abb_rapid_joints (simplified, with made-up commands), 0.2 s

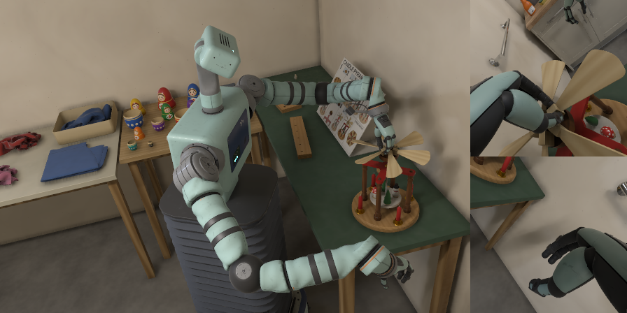R joints 45 50 -28 79 96 -77 -3, 573 -273 942, 0 0 -100, 72 70 0, 35, tips 12 15 104, 18 63 106, 4 63 105. L joints 59 47 -31 101 100 -97 34, 522 137 1072, -2 1 -100, -68 74 2, 1, tips 14 -30 104, 14 -49 105, 5 -38 53. Torso joints 297. Base. Camera 549 -1029 1897, -35 74 -57, 93 32 -16
T_ROB_R: MoveAbsJ [44.7,50.0,-28.1,79.4,96.4,-76.5,-2.6], v10, fine, tool0;
T_ROB_R: g_MoveTo 35.5;
T_ROB_R: Set_thumb [12.5,15.0,104.3];
T_ROB_R: Set_index [18.3,63.1,105.7];
T_ROB_R: Set_middle [3.8,63.0,105.1];
T_ROB_L: MoveAbsJ [58.5,47.0,-31.1,100.6,100.0,-96.7,33.6], v10, fine, tool0;
T_ROB_L: g_MoveTo 1.1;
T_ROB_L: Set_thumb [14.2,-29.7,103.7];
T_ROB_L: Set_index [13.5,-48.8,105.0];
T_ROB_L: Set_middle [5.3,-37.9,52.6];
Set_torso [296.8];
Set_base [0.0,0.0,0.0];

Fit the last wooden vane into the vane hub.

T_ROB_R: MoveAbsJ [44.8,49.9,-28.2,79.2,96.4,-76.6,-2.6], v10, fine, tool0;
T_ROB_R: g_MoveTo 35.1;
T_ROB_R: Set_thumb [12.5,15.1,104.3];
T_ROB_R: Set_index [18.2,63.1,105.6];
T_ROB_R: Set_middle [3.8,63.1,105.0];
T_ROB_L: MoveAbsJ [57.9,46.7,-31.2,100.5,99.3,-96.3,33.1], v20, fine, tool0;
T_ROB_L: g_MoveTo 0.0;
T_ROB_L: Set_thumb [15.0,-40.6,100.0];
T_ROB_L: Set_index [15.3,-37.9,101.0];
T_ROB_L: Set_middle [5.3,-37.9,52.5];
